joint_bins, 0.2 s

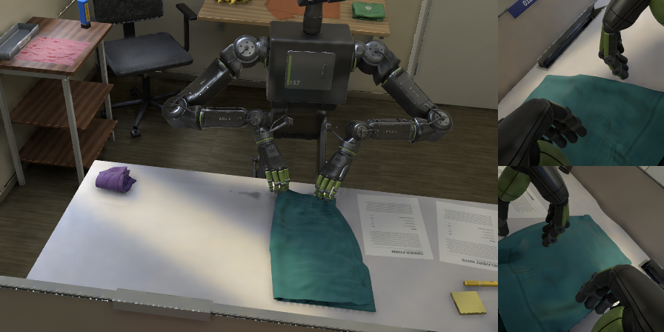R joints 39 49 -63 134 26 -71 53, 387 -95 828, 8 10 -99, 90 42 11, 52, tips 15 13 124, 21 80 125, 4 80 125, -12 80 121, -28 83 109. L joints 51 44 -72 125 34 -63 47, 410 55 825, 5 -11 -99, -82 56 -10, 51, tips 15 -14 124, 21 -80 126, 4 -80 126, -12 -81 121, -27 -83 109. Torso joints 372. Base. Camera 1911 -216 2027, -80 1 -60, -2 100 4

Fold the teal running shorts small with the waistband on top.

125 126 126 128 127 127 130 137 128 128 128 128 128 128 128 128 128 128 128 128 128 128 128 124 122 126 126 123 124 133 135 128 128 128 128 128 128 128 128 128 128 128 128 128 128 128 128 128 128 128
